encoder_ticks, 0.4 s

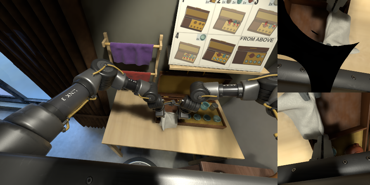R joints 80 34 -114 110 -60 -30 73, 479 -238 104, 22 0 -97, 97 -2 22, 2. L joints 80 -8 -118 81 -37 -17 82, 481 -141 103, 20 -40 -90, -97 2 -22, 9. Torso joints 889. Base. Head 5 52. Camera 126 6 758, 62 5 -78, 8 -100 0
2959,2440,754,3296,1362,1710,2873,2,2954,1955,700,2974,1623,1850,2976,9,889,0,0,2048,2099,2634

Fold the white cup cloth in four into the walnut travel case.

2939,2431,758,3230,1401,1712,2811,4,2930,1955,688,2907,1664,1875,2918,8,889,0,0,2048,2099,2634
